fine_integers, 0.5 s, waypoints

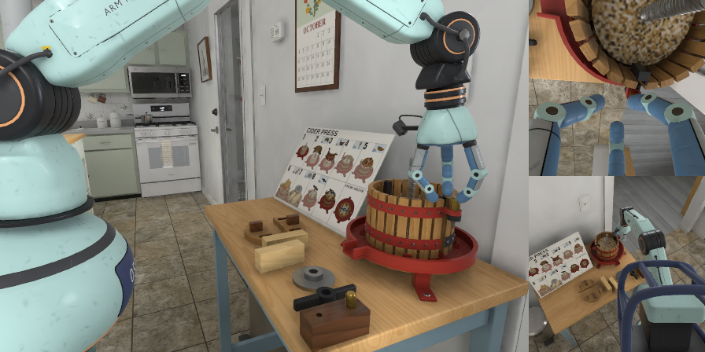R 641 -183 193, 13 -5 -99, 92 -38 14, 32, tips 0 -24 147, 20 12 147, -21 12 146. Base. Camera 149 -559 351, 35 91 -22, 93 -37 -2
64051,-18303,19290,25145,16839,1299,3160,0,-2430,14659,2029,1151,14668,-2057,1192,14627,0,0,0

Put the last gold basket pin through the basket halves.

50470,-19911,14891,18077,21713,1389,3441,0,-2529,14647,2182,1224,14671,-2209,1293,14630,-7,-1,0
